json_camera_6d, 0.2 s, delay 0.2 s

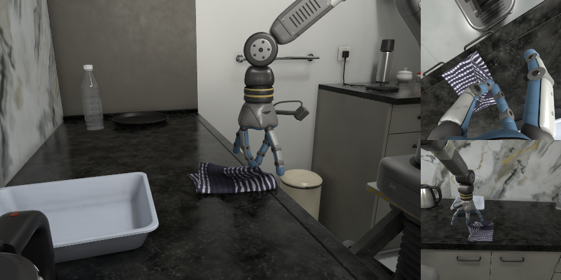R 99 42 676, 1 96 29, -87 15 -47, 0, tips 0 -4 125, 76 0 121, 0 8 127, -76 0 121. Camera 1134, -1 -96 -28
{"arm": {"position": [0.099, 0.042, 0.676], "rotation": [0.496, 0.245, -0.833, -0.868, 0.149, -0.473], "gripper": 0.000, "thumb": [0.000, -0.004, 0.125], "index": [0.076, 0.000, 0.121], "middle": [0.000, 0.008, 0.127], "ring": [-0.076, 0.000, 0.121]}}

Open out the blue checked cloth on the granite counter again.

{"arm": {"position": [0.107, 0.093, 0.660], "rotation": [0.496, 0.241, -0.834, -0.868, 0.147, -0.473], "gripper": 0.000, "thumb": [0.000, 0.012, 0.115], "index": [0.076, 0.000, 0.121], "middle": [0.000, -0.016, 0.111], "ring": [-0.076, 0.000, 0.121]}}
